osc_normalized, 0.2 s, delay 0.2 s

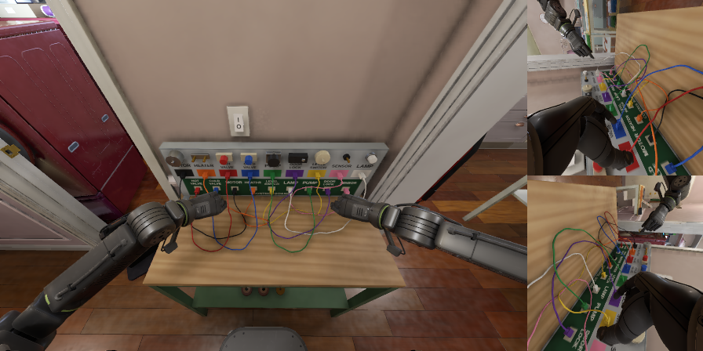R 458 -252 1002, 75 -15 -64, 19 98 -1, 32, tips 13 9 104, 13 70 105, 5 36 63, -8 34 55, -18 33 50. L 461 156 1009, 75 12 -65, -16 99 0, 32, tips 12 -8 105, 12 -70 105, 5 -37 62, -8 -34 55, -18 -33 50. Base. Head 0 45. Camera 134 -1 1462, 71 0 -71, 0 -100 0

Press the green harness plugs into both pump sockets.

done
